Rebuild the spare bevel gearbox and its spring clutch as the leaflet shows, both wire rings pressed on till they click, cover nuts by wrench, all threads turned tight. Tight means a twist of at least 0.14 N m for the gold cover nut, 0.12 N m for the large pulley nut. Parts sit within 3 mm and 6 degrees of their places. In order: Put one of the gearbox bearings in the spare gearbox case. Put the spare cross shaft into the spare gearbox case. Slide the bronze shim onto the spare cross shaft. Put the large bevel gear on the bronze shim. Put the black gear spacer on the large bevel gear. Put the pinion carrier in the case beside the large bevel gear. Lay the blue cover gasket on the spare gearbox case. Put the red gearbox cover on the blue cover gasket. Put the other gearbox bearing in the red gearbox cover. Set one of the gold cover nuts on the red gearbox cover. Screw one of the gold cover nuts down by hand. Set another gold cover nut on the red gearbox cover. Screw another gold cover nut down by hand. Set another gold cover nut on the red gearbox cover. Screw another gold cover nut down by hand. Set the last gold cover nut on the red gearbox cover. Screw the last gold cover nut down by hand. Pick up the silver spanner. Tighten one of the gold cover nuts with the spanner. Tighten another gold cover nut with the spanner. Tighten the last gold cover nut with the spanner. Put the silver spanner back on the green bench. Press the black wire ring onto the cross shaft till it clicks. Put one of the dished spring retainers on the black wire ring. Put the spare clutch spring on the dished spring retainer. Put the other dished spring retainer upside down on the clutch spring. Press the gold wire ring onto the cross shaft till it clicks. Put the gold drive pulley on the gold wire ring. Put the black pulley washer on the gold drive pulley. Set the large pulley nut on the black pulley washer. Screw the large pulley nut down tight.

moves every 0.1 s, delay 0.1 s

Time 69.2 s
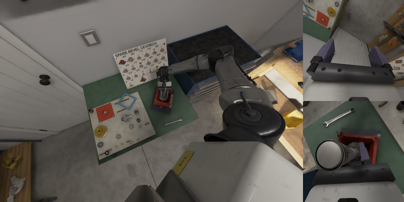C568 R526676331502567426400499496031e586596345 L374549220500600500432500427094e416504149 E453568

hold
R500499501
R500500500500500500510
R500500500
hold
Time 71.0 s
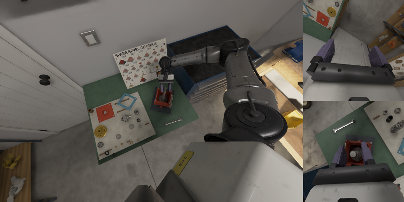C568 R526648331502567426400499497041e596583345 L374549220500600500432500427094e416504149 E453568

R496458497499502500500e509482500
R491463492499505500497
R479484482500511500500
R467506472500517500500
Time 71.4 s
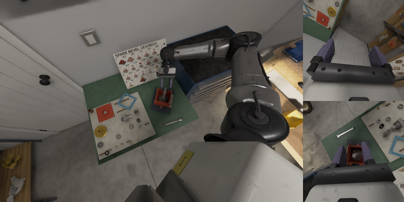C568 R521634328496567426400499504041e599578345 L374549220500600500432500427094e416504149 E453568

R460520465499520500500
R460524466499521500500
R462526467500521500500
R462528468500520500500
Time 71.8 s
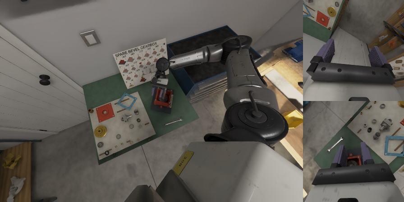C568 R505643314476567430405500533038e593585346 L374549220500600500432500427094e416504149 E453568

R463531469500520500500e478518502
R464533470500519501500
R466534472500519501500
R467536472500518500500
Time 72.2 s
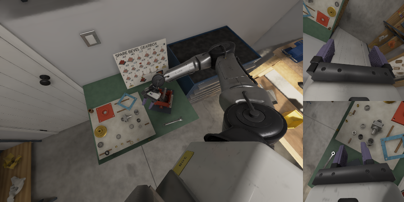C568 R490657302458567439418500557038e583594346 L374550220500600500432500427094e416504149 E453568

R467537473501518500500
R468537474501517500500
R474533477500515500500
R481529482500511500500
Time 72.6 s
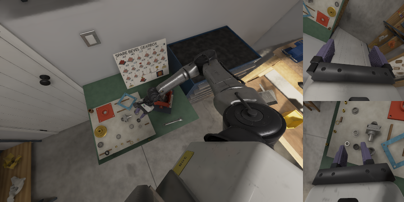C568 R477671291445567450433501574038e570604344 L374550220500600500432500427094e416504149 E453568

R489526491500507501500
R495523497
R499514500
hold
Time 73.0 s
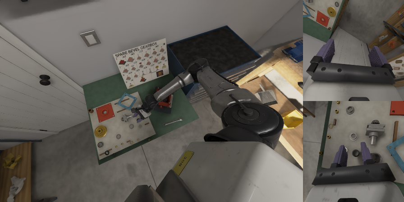C568 R474680289442567453438500578038e567611341 L374550220500600500432500427094e416504149 E453568

R500501500
hold
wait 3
R499509499
R498518498e492506497
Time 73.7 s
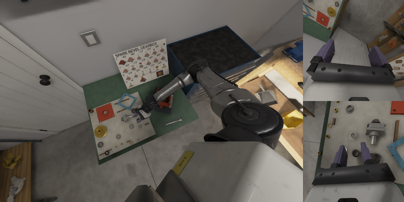C568 R474680289442567454438500578038e567612340 L374550220500600500432500427094e416504149 E453568

R499520497e491507497
R499517499e493506497
R500515500e494505497
R500513500e495504497
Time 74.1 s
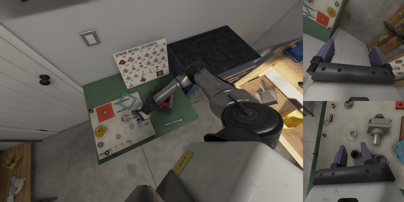C568 R474688288442567454438500578038e563614339 L374549220500600500432500427094e416504149 E453568

R499507500e497502498
Re499501499
hold
R501500501500500499481
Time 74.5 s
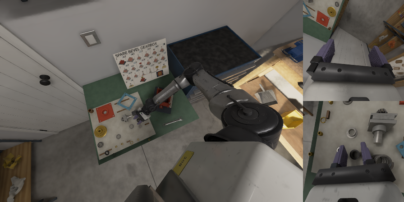C568 R474691288442567454438500578038e563615338 L374550220500600500432500427094e416504149 E453568

hold
R500500500
hold
hold
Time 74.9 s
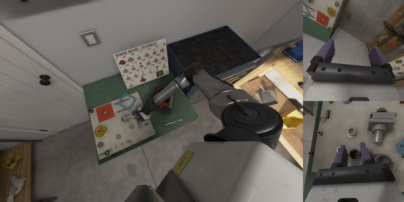C568 R474691288442567453438501578028e563615338 L374550220500600500432500427094e416504149 E453568

hold
hold
hold
R500488500500500500490
R500474500
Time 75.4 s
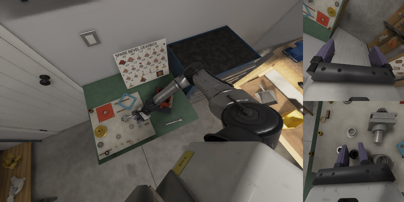C568 R474689288442567453438501578027e563615339 L374550220500600500432500427094e416504149 E453568

R500460501
R500452500
R499447500e511480511
R499447500e508478511
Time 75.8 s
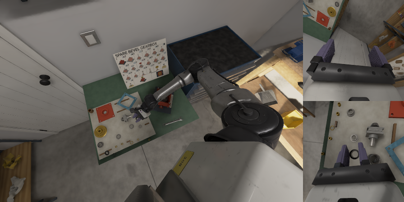C568 R474670288442567454438501578026e569609342 L374550220500600500432500427094e416504149 E453568

R499446500e506477511
R500447499500500500500e505478510
R500448499e504478510
R500450500e502477509
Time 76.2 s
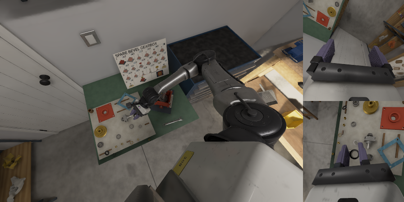C568 R474648288442567454438500579026e571599346 L374550220500600500432500427094e416504149 E453568

R500459500
R499471500
R500486499
hold
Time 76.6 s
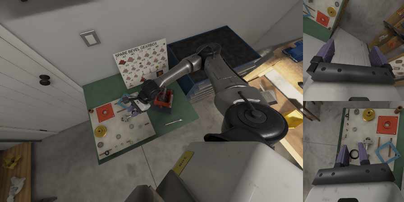C568 R474635288442567454438500578026e571593348 L374549220500600500432500427094e416504149 E453568

R500500500
hold
B499500499
B493503489
B483508472
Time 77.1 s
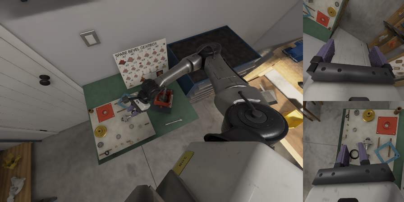C568 R474635288442567454439500579026e573593347 L374549221500600500431500427094e415504150 E453568

B472512454
B464514444
B463513443
B469510453
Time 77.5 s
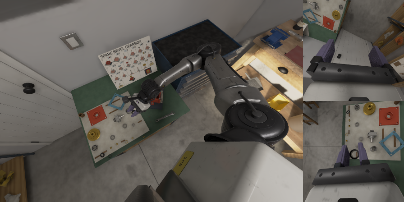C568 R475638284441567456441500580026e574596341 L373553219500600500430500429094e412507148 E453568

R499499500 B481505470
hold
hold
hold
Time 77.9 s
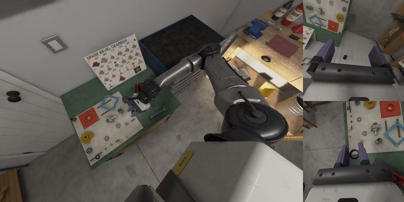C568 R473638286442567454438500578026e571597347 L374553217500600500433500426094e416507147 E453568

hold
hold
hold
hold
E514500
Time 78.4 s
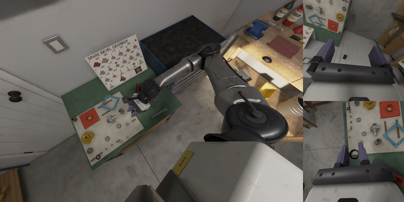C568 R472638286442567454438500578026e569596347 L373553218500600500432500426094e414507147 E453568

E542500
E576500
E603500
E612500
